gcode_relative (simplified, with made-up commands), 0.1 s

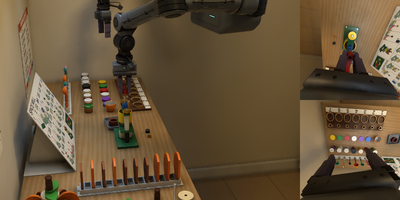R 361 -534 344, 0 0 -100, 0 100 0, 94. L 456 -1 233, 0 0 -100, 97 -24 0, 23. Base. Camera 1014 1463 868, -38 -83 -40, -91 41 1

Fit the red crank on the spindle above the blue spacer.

T2 G91 G1 X0.0 Y-0.2 Z-0.6 A0.0 B0.0 C0.0 S0.0
